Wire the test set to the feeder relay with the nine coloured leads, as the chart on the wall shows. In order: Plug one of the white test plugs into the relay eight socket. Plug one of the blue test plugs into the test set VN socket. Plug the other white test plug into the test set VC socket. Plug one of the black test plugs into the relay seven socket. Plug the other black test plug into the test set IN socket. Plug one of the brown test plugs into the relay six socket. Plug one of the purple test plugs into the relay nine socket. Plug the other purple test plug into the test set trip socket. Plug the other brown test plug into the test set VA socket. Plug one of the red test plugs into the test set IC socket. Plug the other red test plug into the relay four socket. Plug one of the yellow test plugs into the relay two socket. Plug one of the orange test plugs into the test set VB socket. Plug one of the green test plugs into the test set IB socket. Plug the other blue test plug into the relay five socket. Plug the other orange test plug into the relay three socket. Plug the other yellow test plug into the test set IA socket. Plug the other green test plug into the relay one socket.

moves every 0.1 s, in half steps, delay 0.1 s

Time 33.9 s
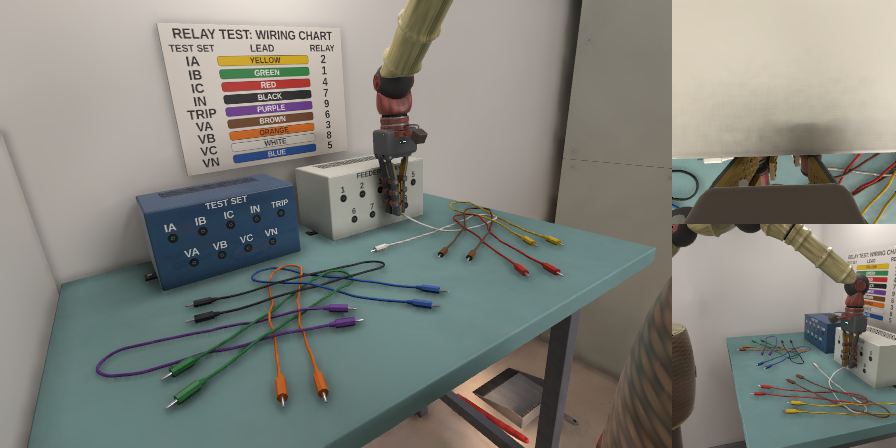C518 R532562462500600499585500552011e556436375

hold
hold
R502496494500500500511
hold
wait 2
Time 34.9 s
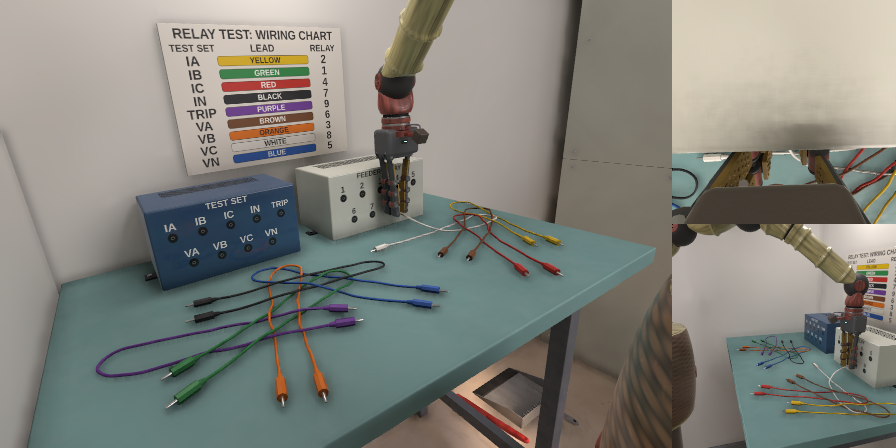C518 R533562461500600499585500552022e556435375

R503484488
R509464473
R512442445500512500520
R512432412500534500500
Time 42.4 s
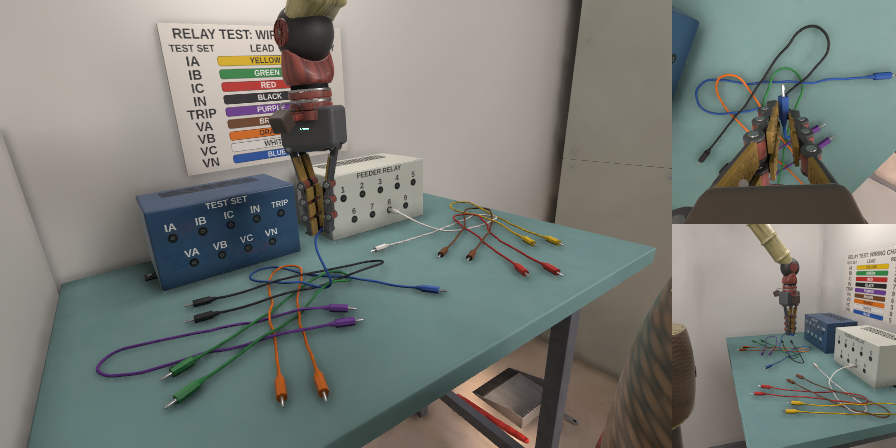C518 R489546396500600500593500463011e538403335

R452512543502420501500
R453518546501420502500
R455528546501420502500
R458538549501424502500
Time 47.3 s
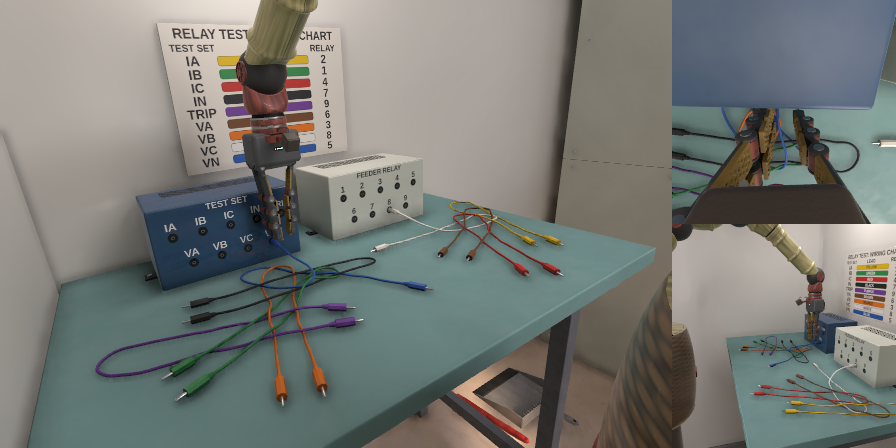C518 R471554420500600500580500560022e526423351

R585480514498426499500
R584494518498422499500
R582500519500422500500
R584504518500424500500
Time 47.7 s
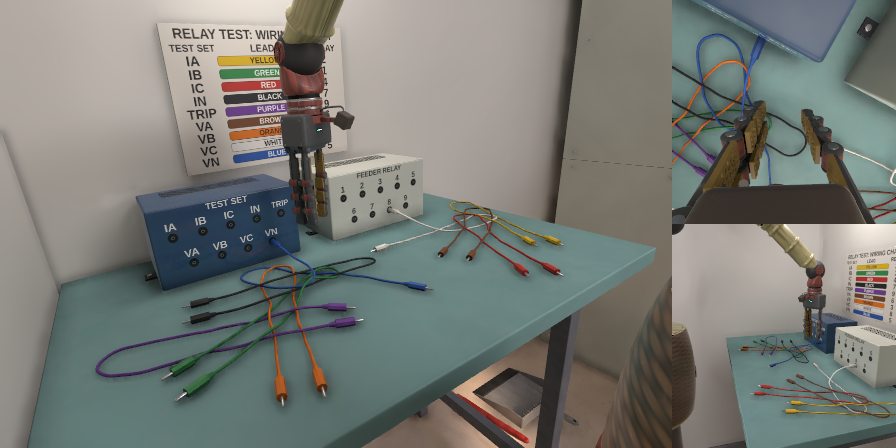C518 R488549422500600500544500590042e535416351

R584506520501424498500
R584512520501422498500
R579518521500422500500
R579526521500424500500
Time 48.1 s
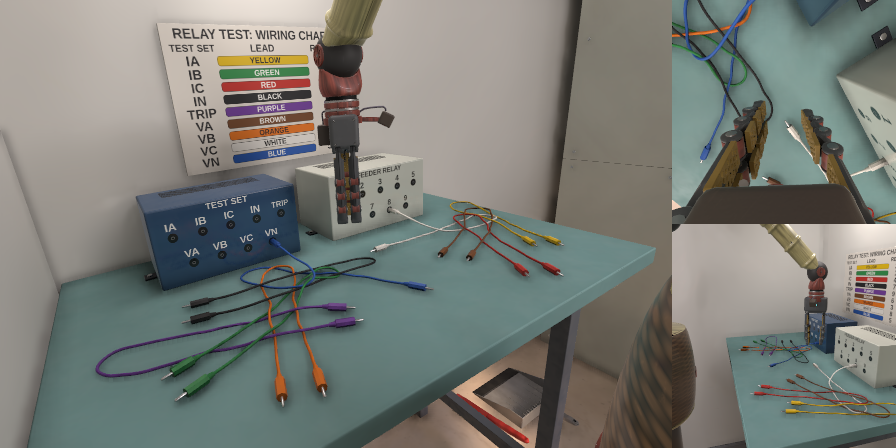C518 R504551426500600500493500600042e543414353

R572534519500436500500
R558538515502454501500
R537532510502474499500
R518522503
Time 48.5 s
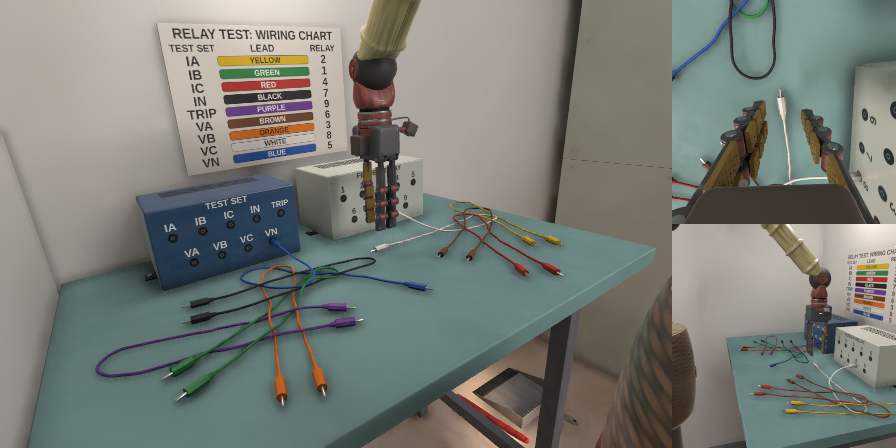C518 R518558430499600499451500587042e550417357

R504508499
R501502496500500500500
hold
R501496498
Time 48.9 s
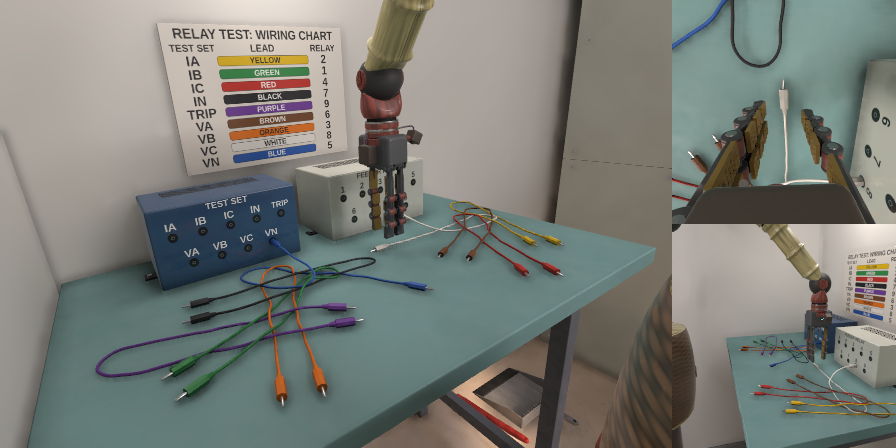C518 R521561431500600500447500585042e550419359

hold
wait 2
R499496496
hold
R499496496
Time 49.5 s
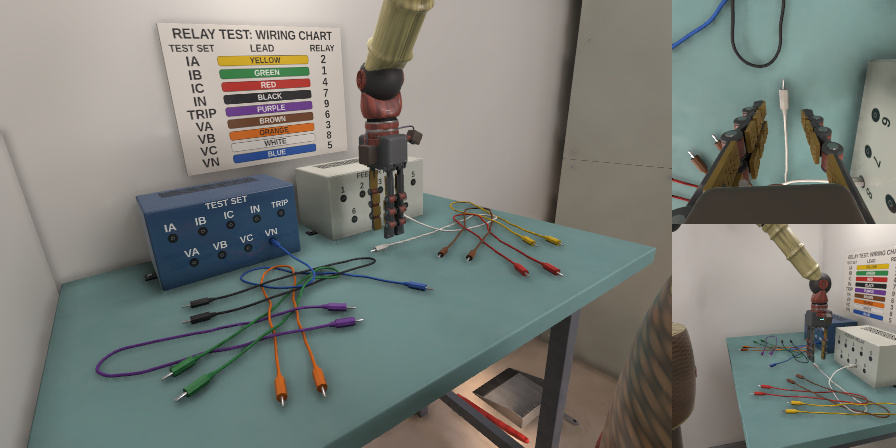C518 R521561431500600500447500585042e550419359

hold
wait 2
R501520498500500500480
R501540498
R501546498
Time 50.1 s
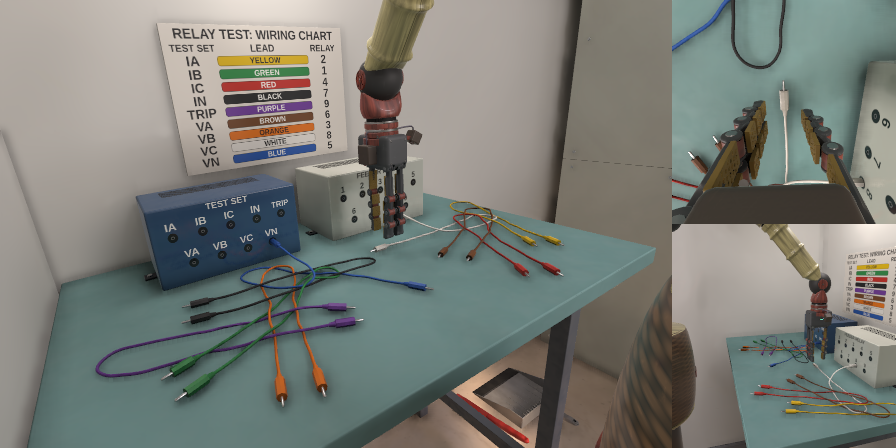C518 R520562430500600500447500585042e550419359

R500528500
R501514498
R501508496
R501504498
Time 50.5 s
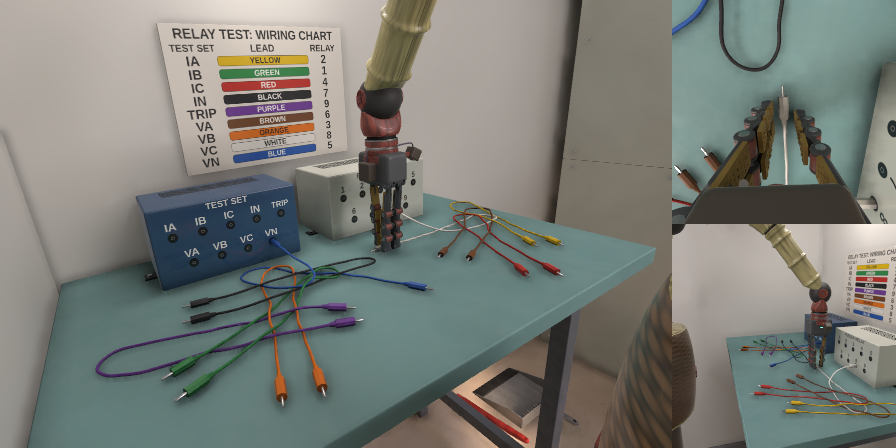C518 R520570430500600499447501585022e549424362

hold
hold
R501498498502498501478
hold
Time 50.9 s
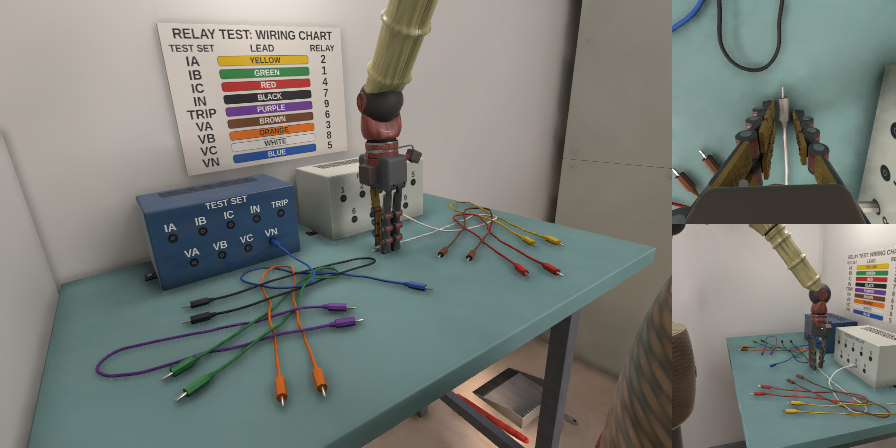C518 R520571430500600500447500585022e549425362

R501498496500500500500
hold
hold
hold
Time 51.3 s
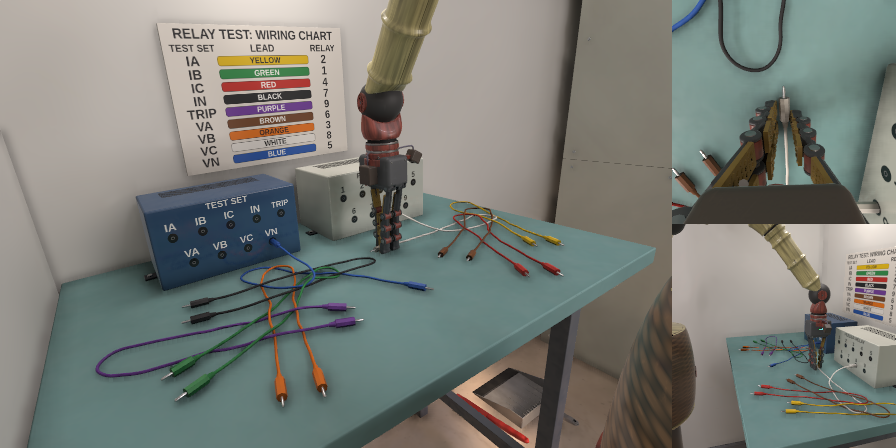C518 R520571430500600500446500584012e549425362

R501496498
hold
hold
hold
